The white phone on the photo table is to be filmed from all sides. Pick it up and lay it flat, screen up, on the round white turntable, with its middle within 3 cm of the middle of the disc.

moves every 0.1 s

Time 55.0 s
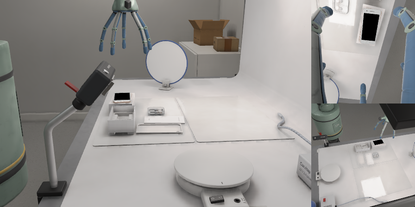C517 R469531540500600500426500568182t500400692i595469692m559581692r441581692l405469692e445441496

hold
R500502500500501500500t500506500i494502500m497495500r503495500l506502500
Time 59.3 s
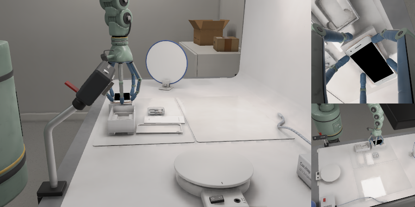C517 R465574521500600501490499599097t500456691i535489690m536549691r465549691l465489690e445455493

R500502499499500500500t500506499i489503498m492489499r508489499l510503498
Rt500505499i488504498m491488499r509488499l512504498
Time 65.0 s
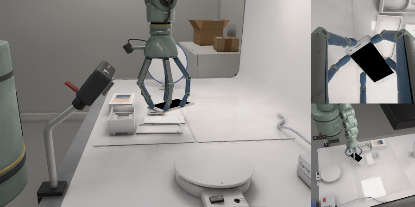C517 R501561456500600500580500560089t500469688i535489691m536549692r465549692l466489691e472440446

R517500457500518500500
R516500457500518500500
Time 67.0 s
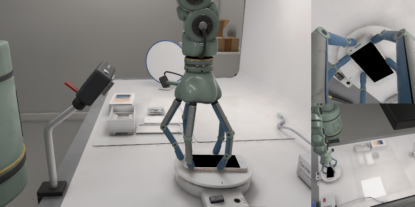C517 R519576403500600500600500495089t500469688i535489691m536549692r465549692l466489691e487455405

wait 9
R500500500
R500501500l519506495
Rt500492502i491503498m490486499r510486499l509503498
Rt500477503i512496501m498497500r502497500l488496501
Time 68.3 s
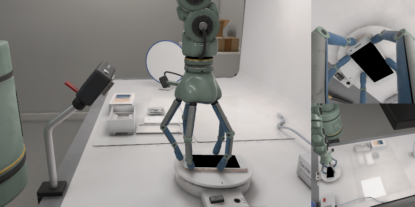C517 R519576403500600500600500495092t500464690i535489691m536549692r465549692l465489691e487455405

Rt500468503i527491501m503504500r497504500l473491501
Rt500475501i531490500m504505500r496505500l469490500
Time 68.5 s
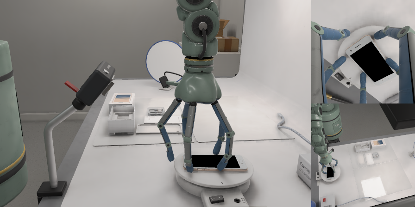C517 R519576403500600500600500495109t500441692i552483693m536550692r464550692l448483693e487455405

Rt500487500i520493499r496506500l480494499
Ri506498499l494498499
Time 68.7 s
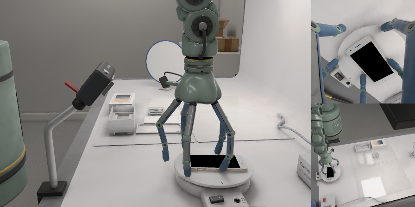C517 R519576403500600500600500495120t500434692i564479691m539554692r461554692l436479691e487455405

Rr499501500
R500499500t500498500i501500500m501501500l499500500
R500495500t500493500i506498500m504505500r496505500l494498500
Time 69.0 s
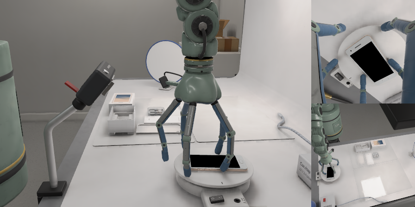C517 R519576403500600500600500495121t500434692i564479691m539554692r461554692l436479691e487455405

R500489500t500492500i507498500m504506500r496506500l493498500
R500479500
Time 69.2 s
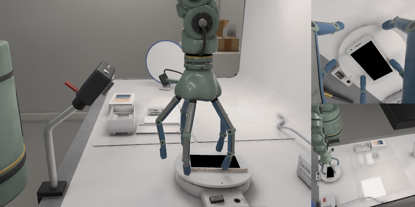C517 R519574403500600500600500495131t500428692i568478691m542558692r458558692l432478691e487453405

R500470500
R499466500
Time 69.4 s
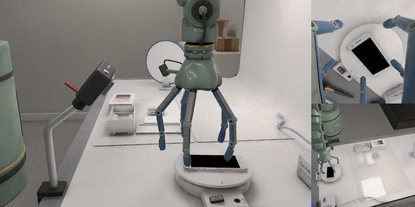C517 R519567403501600500600499495135t500426692i570477691m543560692r457560692l430477691e485448405

R499467500
R500475500
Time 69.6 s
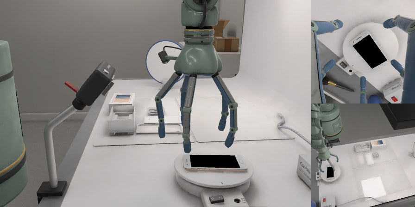C517 R519560403501600500600499495136t500426692i570477691m543560692r456560692l430477691e483442405

R500486500
R500494500
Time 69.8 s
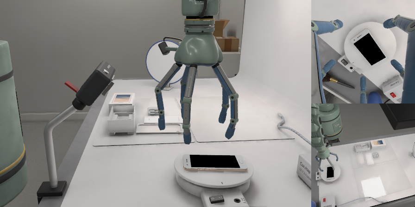C517 R519557403500600500600500495136t500426692i570477691m543560692r456560692l430477691e482440405

hold
hold
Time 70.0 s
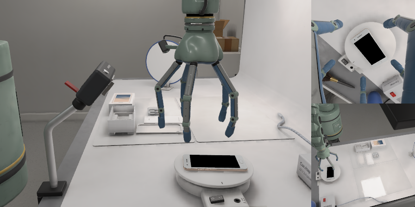C517 R518556403500600500600500495136t500426692i570477691m543560692r456560692l430477691e482440405

hold
R500500500
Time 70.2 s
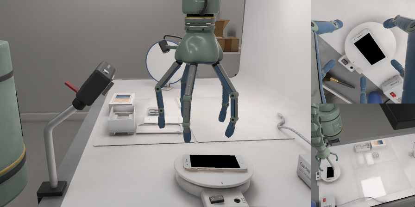C517 R519556403500600500600500495136t500426692i570477691m543560692r456560692l430477691e482440405

hold
hold
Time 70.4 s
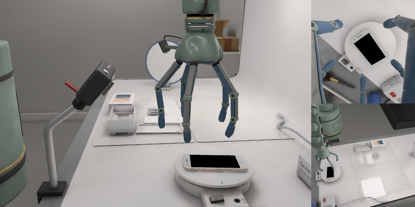C517 R519556403500600500600500495136t500426692i570477691m543560692r456560692l430477691e482440405

hold
hold
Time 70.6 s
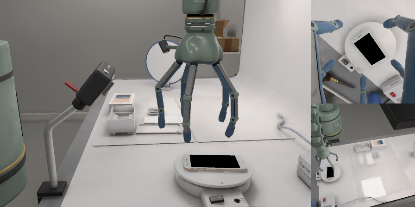C517 R519556403500600500600500495136t500426692i570477691m543560692r456560692l430477691e482440405

hold
hold
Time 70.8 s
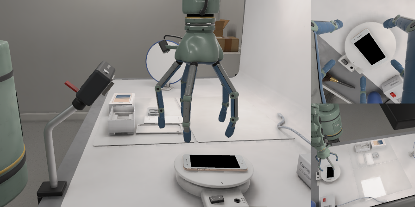C517 R519556403500600500600500495136t500426692i570477691m543560692r456560692l430477691e482440405

done
